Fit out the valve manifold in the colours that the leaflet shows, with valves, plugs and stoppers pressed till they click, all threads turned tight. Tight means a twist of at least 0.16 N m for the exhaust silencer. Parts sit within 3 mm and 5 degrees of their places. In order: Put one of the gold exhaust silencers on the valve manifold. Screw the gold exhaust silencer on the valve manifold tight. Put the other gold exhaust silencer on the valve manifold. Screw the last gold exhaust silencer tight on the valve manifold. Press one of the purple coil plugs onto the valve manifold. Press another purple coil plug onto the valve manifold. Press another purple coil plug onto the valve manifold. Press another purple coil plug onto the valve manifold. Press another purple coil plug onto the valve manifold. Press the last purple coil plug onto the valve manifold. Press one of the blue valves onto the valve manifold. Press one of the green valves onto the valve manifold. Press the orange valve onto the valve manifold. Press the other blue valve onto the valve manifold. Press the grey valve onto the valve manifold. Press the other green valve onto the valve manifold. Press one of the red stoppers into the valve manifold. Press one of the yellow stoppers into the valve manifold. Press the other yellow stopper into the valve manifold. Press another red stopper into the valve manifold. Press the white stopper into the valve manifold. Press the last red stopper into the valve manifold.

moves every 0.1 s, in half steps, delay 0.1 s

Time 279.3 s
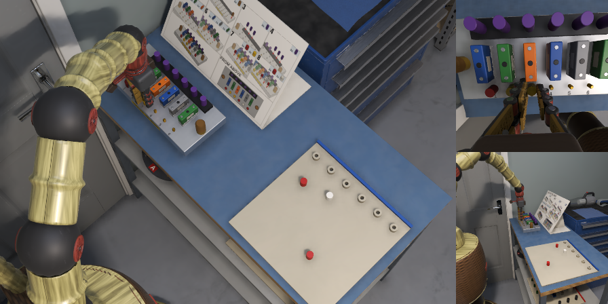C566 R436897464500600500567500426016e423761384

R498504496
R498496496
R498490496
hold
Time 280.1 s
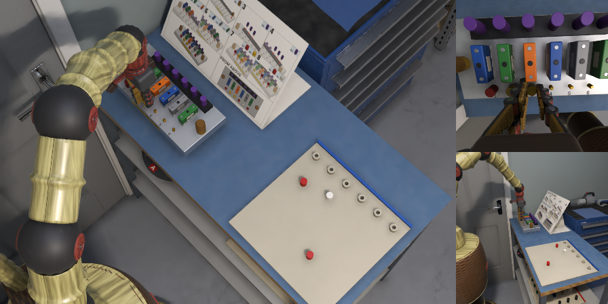C566 R436897464500600500567500426017e423760383

hold
hold
hold
R501500499
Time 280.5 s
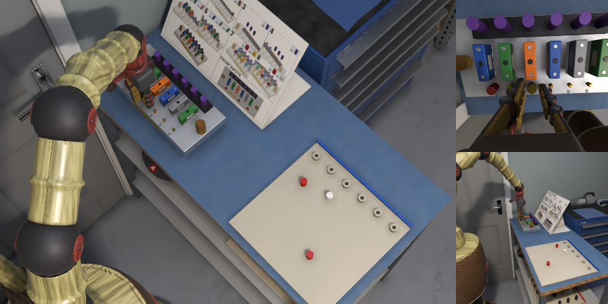C566 R436896464500600500567500426026e423760383

hold
hold
hold
R498478496
R501456496
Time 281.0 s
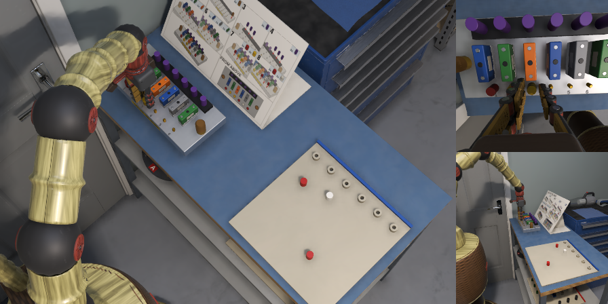C566 R436896464500600500567500426026e423759382

R510434493
R522426482500500500504
R549438469
R574458454
